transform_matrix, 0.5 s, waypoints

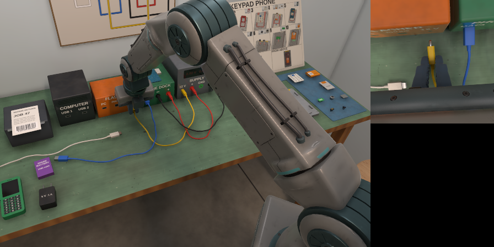R 642 -333 48, 23 -22 -95, -68 -73 0, 10. Base. Camera 216 328 718, 25 -69 -68, -92 -39 5
matrix: 0.696 -0.679 0.234 0.642 -0.642 -0.734 -0.222 -0.333 0.322 0.004 -0.947 0.048; gripper: 0.010
base: 0.000 0.000 0.000

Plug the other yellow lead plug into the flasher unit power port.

matrix: 0.693 -0.681 0.236 0.647 -0.643 -0.732 -0.225 -0.338 0.326 0.004 -0.945 0.045; gripper: 0.000
